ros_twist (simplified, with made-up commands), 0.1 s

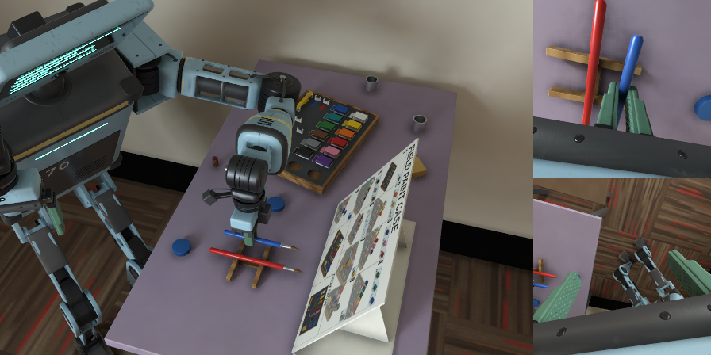R 404 -201 325, 0 0 -100, -52 -85 0, 110. L 502 212 47, 0 1 -100, -50 86 1, 10. Base. Camera 1124 -297 1060, -52 47 -71, 68 74 -1

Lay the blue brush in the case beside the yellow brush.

right_twist: {linear: {x: 0.000, y: 0.000, z: 0.000}, angular: {x: 0.00, y: 0.00, z: 0.00}}
right_gripper: {position: 0.110}
left_twist: {linear: {x: -0.039, y: 0.081, z: 0.161}, angular: {x: -0.02, y: -0.02, z: -0.66}}
left_gripper: {position: 0.000}
cmd_vel: {linear: {x: 0.000, y: 0.000}, angular: {z: 0.00}}
